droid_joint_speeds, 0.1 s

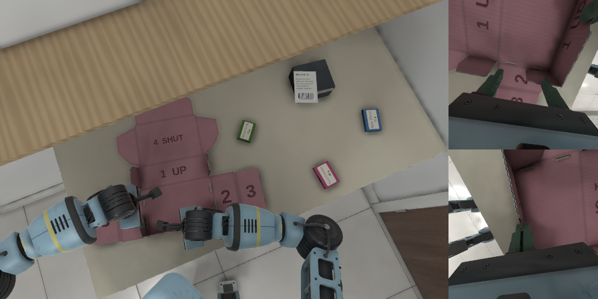R joints 73 26 -72 113 58 -87 -12, 387 -26 62, 1 26 -97, 100 0 2, 3. L joints 100 28 -94 100 78 -82 -18, 468 103 86, -1 0 -100, -100 0 1, 80. Torso joints 439. Base. Camera 365 -133 1069, 24 -5 -97, -18 -98 1

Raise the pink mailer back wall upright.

[0.00, 0.00, 0.00, 0.00, 0.00, 0.00, 0.00, 1.00, 0.00, 0.00, 0.00, 0.00, 0.00, 0.00, 0.00, 0.26, 0.000, 0.000, 0.000, 0.00]
